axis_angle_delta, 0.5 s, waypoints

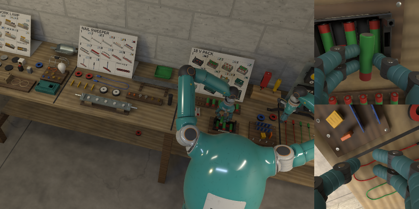R 424 -300 166, 0 0 -100, 91 -41 0, 15, tips 0 -17 145, 12 16 147, -12 16 147. L 395 40 90, -1 1 -100, 14 99 0, 14, tips 0 15 146, 12 -16 147, -12 -15 147. Base. Camera -785 262 1485, 64 11 -76, 23 -97 6

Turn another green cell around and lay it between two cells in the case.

right position: 0.0 0.0 0.0; gripper: 1.5; thumb: 0.0 0.0 0.0; index: 0.0 0.0 0.0; middle: 0.0 0.0 0.0
left position: -0.8 -0.5 -2.0; rotation: 0.01 0.00 1.00 8.2; gripper: 0.1; thumb: 0.0 -0.8 -0.3; index: 0.0 0.5 -0.2; middle: 0.0 0.6 -0.2
base: 0.0 0.0 0.0
